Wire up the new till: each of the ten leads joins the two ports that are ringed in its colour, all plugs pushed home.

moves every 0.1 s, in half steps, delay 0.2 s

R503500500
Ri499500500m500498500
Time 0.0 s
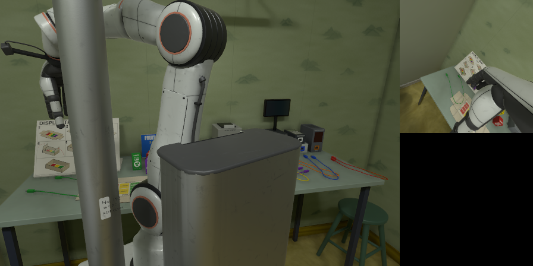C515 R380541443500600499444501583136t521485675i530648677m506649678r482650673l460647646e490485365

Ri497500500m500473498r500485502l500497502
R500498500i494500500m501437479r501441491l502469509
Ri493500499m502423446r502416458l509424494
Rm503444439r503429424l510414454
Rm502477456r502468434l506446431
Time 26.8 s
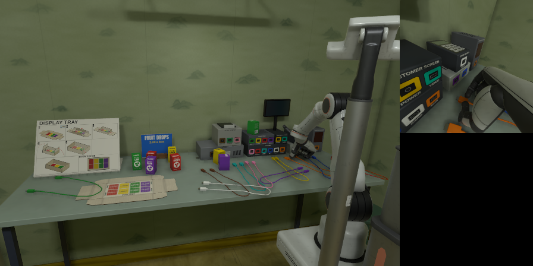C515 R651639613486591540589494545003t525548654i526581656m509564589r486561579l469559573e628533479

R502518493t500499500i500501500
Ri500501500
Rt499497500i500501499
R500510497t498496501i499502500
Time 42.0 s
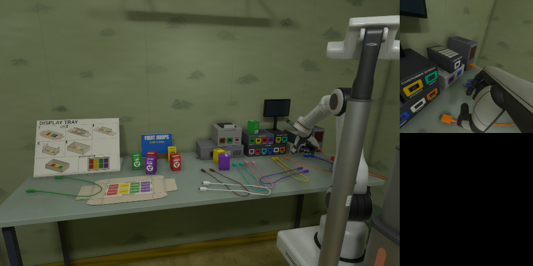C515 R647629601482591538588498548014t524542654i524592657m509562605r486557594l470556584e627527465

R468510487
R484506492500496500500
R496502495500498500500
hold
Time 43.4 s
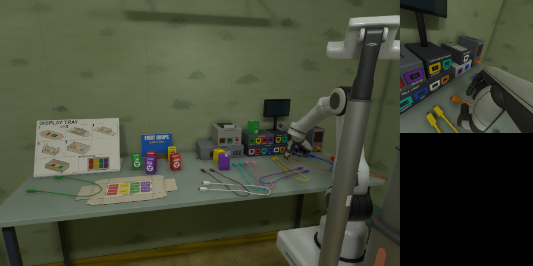C515 R636632597482591538584494554014t524542654i524592657m509562605r486557594l470556584e625526461

R496528528
R498532517501498502500
R498532507
R501524502
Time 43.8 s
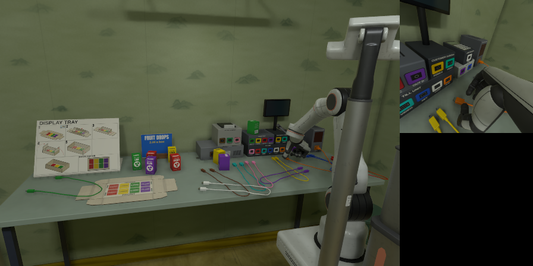C515 R635636602482591537584495554014t524542654i524592657m509562605r486557594l470556584e625528467

R502512499
R502506496
Rt499499501
hold
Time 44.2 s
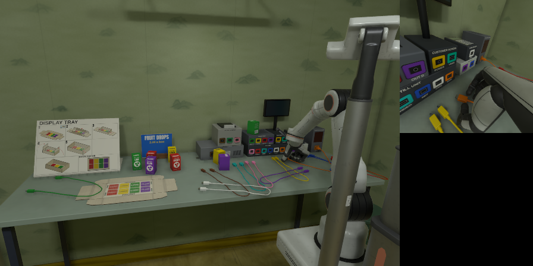C515 R635641603480591538583495555013t525542654i524592657m509562605r486557594l470556584e625529470

Rt498502502i500497500
R502506499t499504501i501495500
Ri501495500
Ri501494500
Rt498502501i500494500
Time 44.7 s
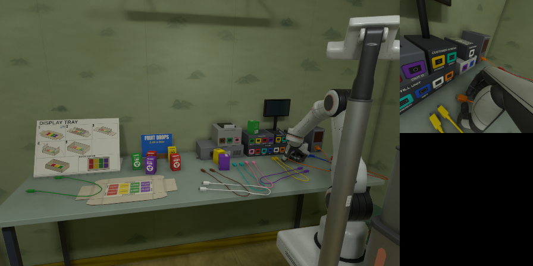C515 R635641603480590538584495555009t526545654i525589657m509561605r486557594l470556584e625529470

Ri500494500
Rt498502501i500494500
Rt499502499i501495497r500500499
Rt500512495i503487492m500500497r500501496l501500498
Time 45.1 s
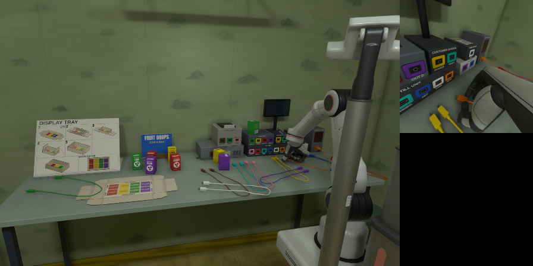C515 R635641603480590538584495555004t526547654i525583657m509561605r486557594l470556584e625529470

Rt501521490i504479487m500500495r500500496l501501496
Rt502524488i505478486r500500496
Rt502525489i504476486m500500495r500500496l501501496
Rm500500496r500500496l501501497
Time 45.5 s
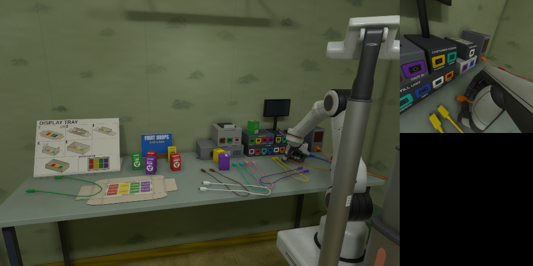C515 R635641603480590538583495555002t526548653i528581656m509562601r486557590l470556581e625529470

Rt502525488m500500496r500501496l500501497
Rm500500496r500501496l500501497
Rm500500496r500501496l500501497
R502502499499502498500m500500496r500501496l500501497
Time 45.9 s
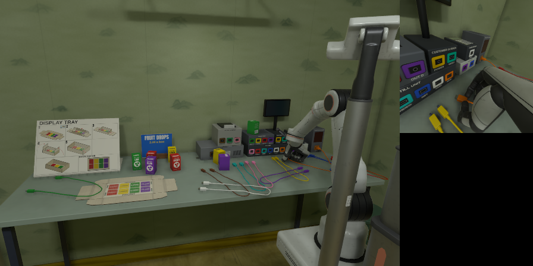C515 R635641603480590538583495555002t526548654i526580657m509562596r486558586l470558577e625529470

R502486499m500501496r499501497l500501497
R502466499498506501500
R502452503499516506500t502524488i505478486m500502498r499502498l500501498
R502458506496524508500t502520491i504481489m500502498r500502498
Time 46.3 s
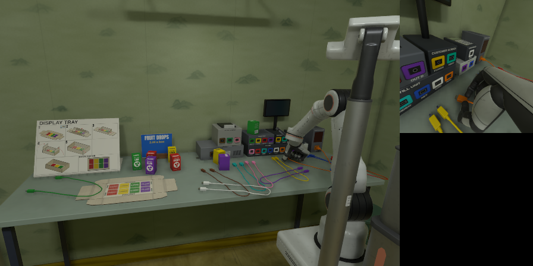C515 R635639603481591537584495554002t526548654i526581657m509562591r486559581l469559573e625529470

R502472509496530505500t502522489i505479487
R502486509497532502500t502524487i505477485r500502499
R502494509498530501500t502525487i505476485
R500496507501526502500
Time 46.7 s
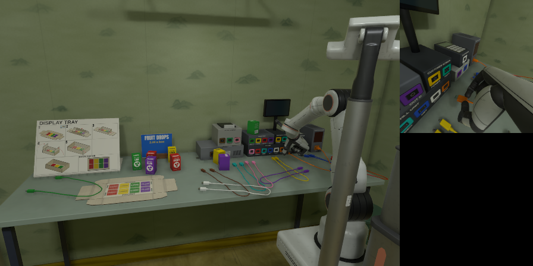C515 R636632605485591539593500537003t526548654i526581657m509564588r486560579l469560572e624529470

R500498507503522500500t503525487m500500501
R500500510503520500500i505476484
R500508513501514502500t503523488i504477485
R499514516t503524488
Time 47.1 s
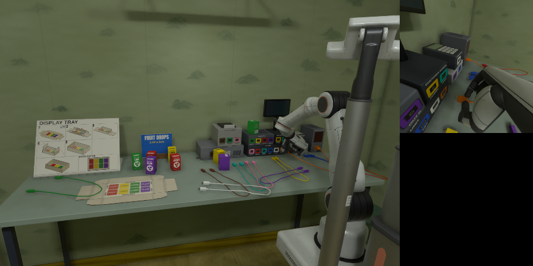C515 R637631606491590542598500520003t525548654i526581657m509564588r486561579l469560572e621531475

R500510513500502500500t503525487i505476484
R500502507t503521489i503479487m500500499
R500498503t502517492i502483490m500501497r499501498l500501498
Rt502513494i502487492
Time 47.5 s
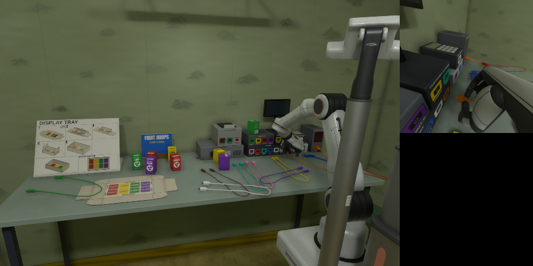C515 R636633610493590543599501513003t525549654i527581657m509564589r486561579l469560572e620534480

Rt502511495i502489494m500500499l500500499
R500498500m500499501r500500501l501499501
Rm500499502
hold
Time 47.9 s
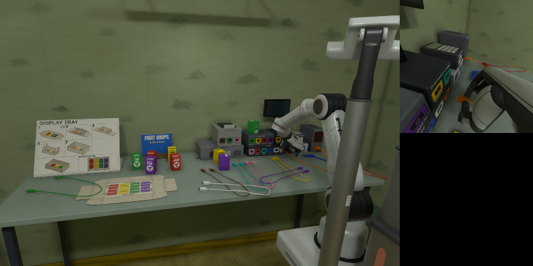C515 R636633610493590543599501514003t525548654i527581657m509565587r485562577l468561570e620534480

hold
R499496508500502500500
R499494518500504500500
R499496521
R499498518500502500500
